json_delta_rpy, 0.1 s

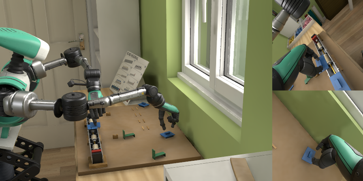R 778 -196 72, 1 -1 -100, 95 30 1, 17, tips 15 24 124, 16 70 126, 6 44 75, -10 40 66, -21 39 60. L 447 -151 116, 7 -1 -100, 5 100 0, 10, tips 15 -29 124, 15 -63 126, 7 -45 63, -10 -44 56, -22 -42 51. Base. Camera 387 -1554 686, 17 94 -30, 98 -19 -4

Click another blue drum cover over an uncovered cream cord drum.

{"left": {"position": {"x": -2.0, "y": -4.4, "z": -7.2}, "rotation": {"roll": 0.3, "pitch": -0.2, "yaw": 0.7}, "grip": 0.00}}
